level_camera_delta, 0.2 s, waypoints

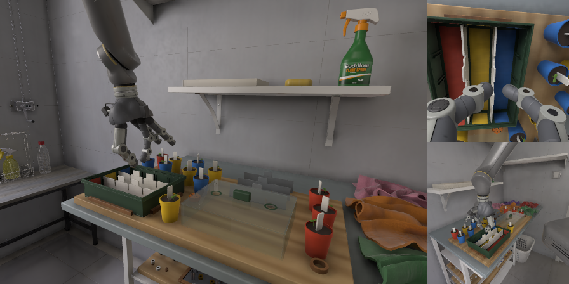R -216 172 607, 10 99 10, 45 -13 88, 14, tips 0 -20 176, 30 125 157, 0 17 178, -30 125 157. Base. Camera 294, 1 19 98, 100 -3 0

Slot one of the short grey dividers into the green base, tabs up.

R540480500500500500499t500500500i500499501m500500500r500499501 B499500500
